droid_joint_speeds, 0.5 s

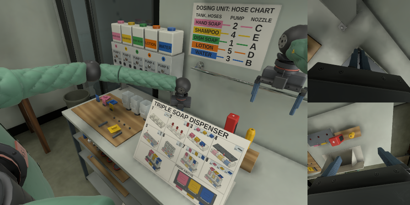R joints 99 57 -87 95 -85 100 -142, 813 -404 350, 0 0 -100, 0 -100 0, 110. L joints 79 22 -89 81 68 -85 92, 907 24 63, 18 11 -98, 52 -85 0, 8. Torso joints 616. Base. Camera 163 -458 669, 62 58 -52, 68 -73 0

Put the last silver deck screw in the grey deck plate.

[0.00, 0.00, 0.00, 0.00, 0.00, 0.00, 0.00, 0.00, -0.01, 0.00, 0.00, -0.01, -0.01, 0.01, 0.00, 1.00, 0.000, 0.000, 0.000, 0.000]
